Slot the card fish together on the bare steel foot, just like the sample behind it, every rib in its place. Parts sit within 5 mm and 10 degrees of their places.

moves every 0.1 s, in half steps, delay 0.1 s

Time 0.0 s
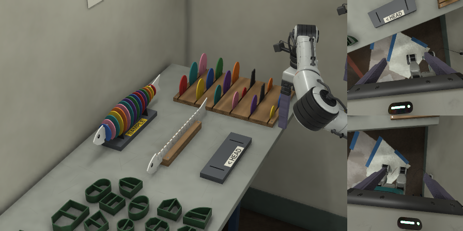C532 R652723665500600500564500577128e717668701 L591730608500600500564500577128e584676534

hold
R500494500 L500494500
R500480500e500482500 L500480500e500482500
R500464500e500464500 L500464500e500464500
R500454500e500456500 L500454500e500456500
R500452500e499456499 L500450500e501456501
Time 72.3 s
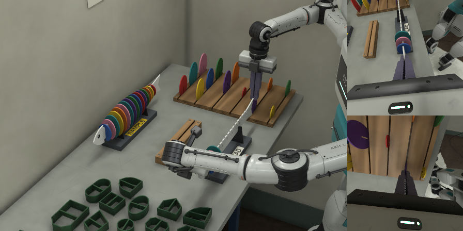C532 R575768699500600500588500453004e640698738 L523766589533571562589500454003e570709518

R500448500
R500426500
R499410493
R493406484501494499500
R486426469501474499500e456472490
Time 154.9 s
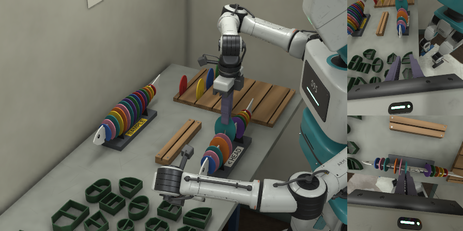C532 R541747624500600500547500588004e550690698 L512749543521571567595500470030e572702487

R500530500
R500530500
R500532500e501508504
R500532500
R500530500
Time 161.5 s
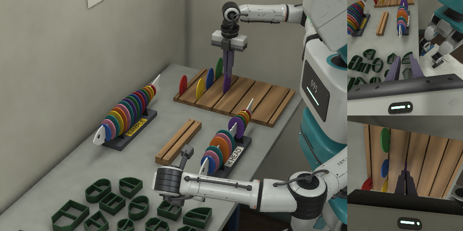C532 R553766737500600500588500453004e628701734 L512749543521571567595500470030e572702487

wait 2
R500486500
R500470497e497508500
R499450487500498500500
R497434472500494500500
R493434436500476500500
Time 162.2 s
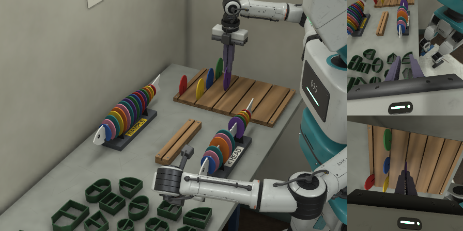C532 R553755734500600500589500455004e627702734 L512749543522571567595500470030e572702487

R491444402499458499500
R490456384499448499500
R490468378499444499500
R488476377499444499500
R487478375497444500500
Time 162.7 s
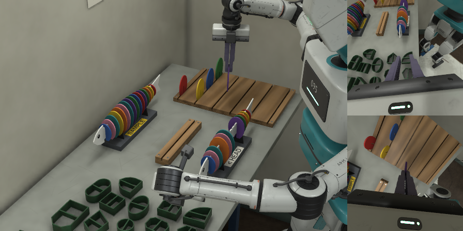C532 R550743703500600501600500502004e614699735 L512749543522571567595500469030e572702487

R488478374497442500500
R488478374497442500500
R488478374499444499500e396472474
R488478374499444499500
R488476374497442500500
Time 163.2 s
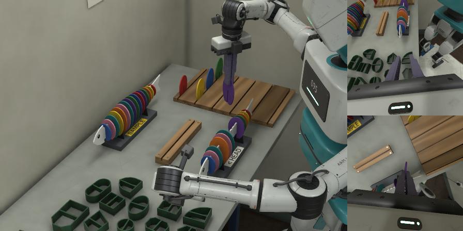C532 R547737669500600501584499554004e586692728 L512749543522571567595500469030e572702487

R488478374497442500500
R487482375497444500500
R490488378499448499500e405468414
R491500394499464499500
R491512416497482500500
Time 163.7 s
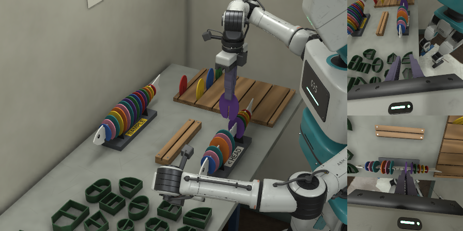C532 R545733636501600501549499587004e558684707 L512749543521571567595500469030e572702487

R493520450
R497522477499498501500
R500514494
hold
hold
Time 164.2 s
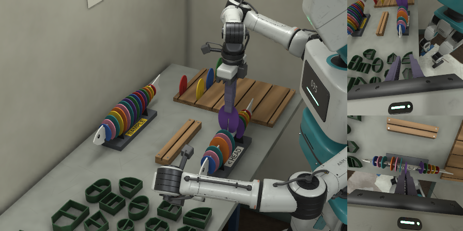C532 R544737629500600500546500589004e554685701 L512749543522571567595500469030e572702487

R500500500
R500502500
R497508500
R497516500
R497522500
R499526501
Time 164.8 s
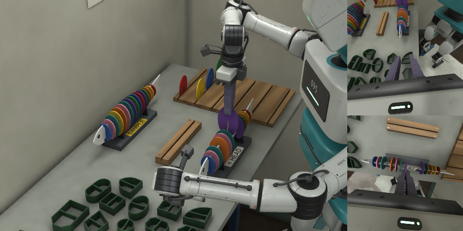C532 R543740629500600500546500589004e553687702 L512749543522571567595500470030e572702487

R501528501
R500528500
R500528500
R500530500
R500530500
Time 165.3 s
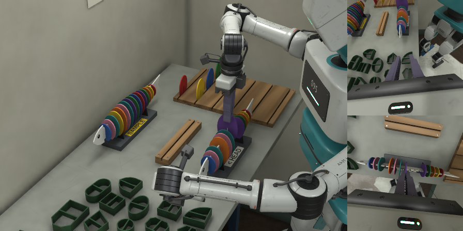C532 R544747629500600500546500589004e553690702 L512749543521571567595500470030e572702487

R500530500
R500530500
R500528500
R500528500
R500528500
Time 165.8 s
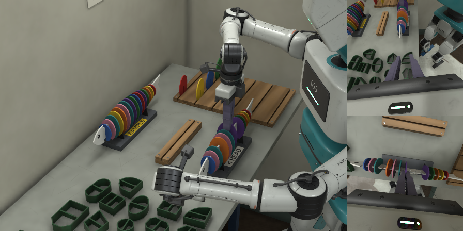C532 R544755629500600500546500589004e553694703 L512749543521571567595500470030e572702487

R500524500e501502501
R500518500e501498501
Re500504500
hold
hold
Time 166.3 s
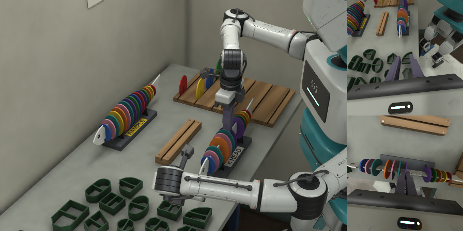C532 R544759629500600500546500589004e553695703 L512748543521571567595500470030e572702487

hold
R500500500
hold
hold
hold
R500500500500500500510
R500500500500500500509
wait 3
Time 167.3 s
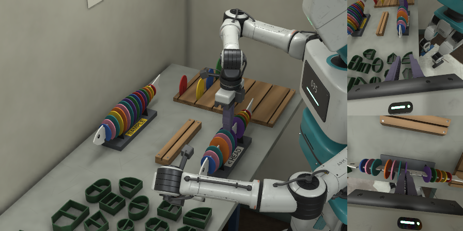C532 R544759629500600500546500589011e553695703 L512749543521571567595500470030e572702487

hold
hold
R499492499
R499478499
R500452500
R500428506500502500508
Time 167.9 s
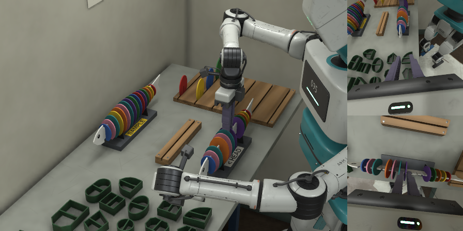C532 R544755629500600500546500589013e553692703 L512749543522571567595500470030e572702487

R500428534500506500500
R502442571500514500500
R506466603500528500500
R506488623500540500500
R504504630501546499500
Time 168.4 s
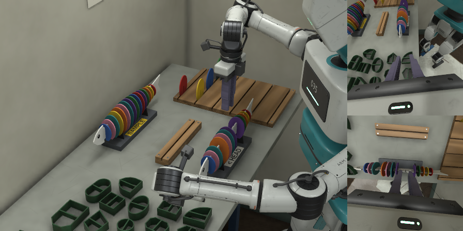C532 R544740646499600499560501580021e570691719 L512749543522571567595500470030e572702487

R504512630501548499500
R504512630501548499500
R504512633501546499500
R503512632501546499500
R503512632503548500500
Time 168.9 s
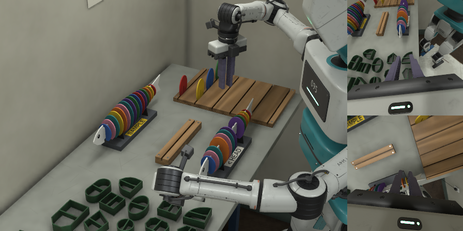C532 R545743683500600499589500546021e600697733 L512749543521571567595500470030e572702487

R504512633503548500500
R504512633503548500500e565514506 Le501500501
R503512632503548500500e551512500
R502512630503546500500e538508499
R503512632503546500500e524506499
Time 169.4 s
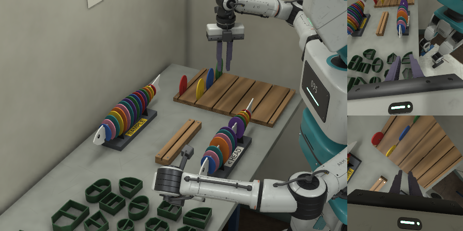C532 R546746719500600499600500501021e618700735 L512748543521571567595500470030e572702487

R502512633503548500500
R502516633503548500500
R502520630503546500500
R500526612503532500500
R499534591503518500500
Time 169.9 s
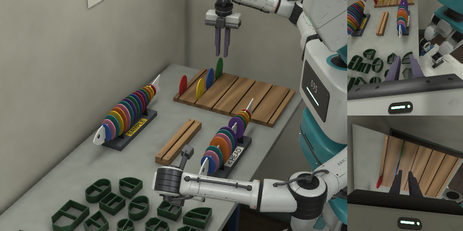C532 R548750755500600498591499458021e617699735 L512749543521571567595500470030e572702487

R499536559
R497530528
R496518510
R497508503503500500500
hold
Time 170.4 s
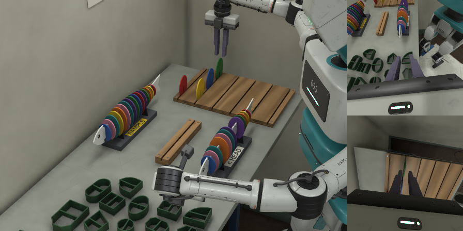C532 R548757766500600499589499454021e615699735 L512749543521571567595500470030e572702487

hold
R497508500
R497520500
R497530500
R497536500
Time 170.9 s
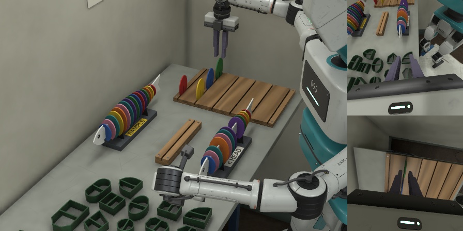C532 R547760766500600500589500454021e615699735 L512749543521571567595500470030e572702487

R499530499
R500518500
hold
hold
R500500500500500500480
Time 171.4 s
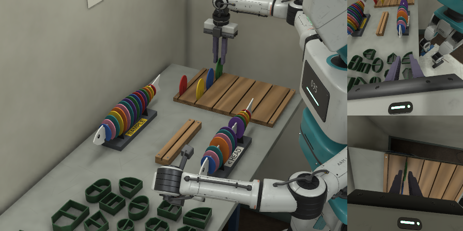C532 R547766766500600500589500454021e615699735 L512749543522571567595500470030e572702487

hold
hold
hold
hold
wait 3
R500488500e500506500
